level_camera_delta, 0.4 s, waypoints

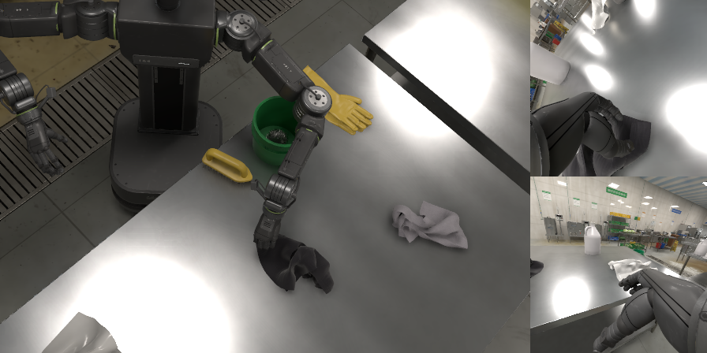R -322 1586 828, 57 81 -11, 1 -14 -99, 81, tips 13 -10 103, 18 89 104, 3 90 105, -11 90 102, -24 88 86. L 235 1743 699, 20 96 19, 40 -26 88, 34, tips 13 -16 104, 18 -63 105, 4 -62 105, -10 -63 103, -23 -65 92. Camera 1811, 12 89 45, 99 -13 0

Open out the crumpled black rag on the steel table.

R500500500t500500500i500500500m500500500r500500500l500500500 L493547501503488504500t500500500i500500500m500500500r500500500l500500500
